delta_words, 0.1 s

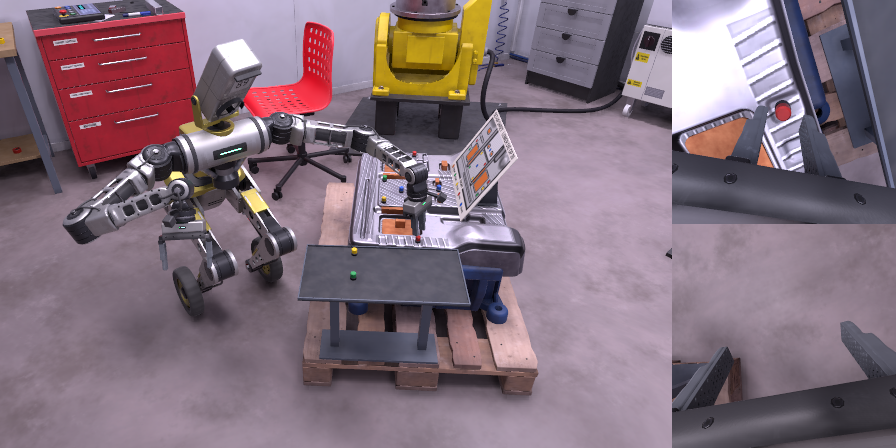R -417 892 1093, 4 89 -45, -100 0 -9, 110. L 278 1006 1417, 11 99 -9, -63 0 -78, 34. Base. Camera 1505, 0 57 82, 100 1 0

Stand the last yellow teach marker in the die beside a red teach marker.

R right 0 L left 15 up 34 near 8 tipaway 0 open 9 B500500500
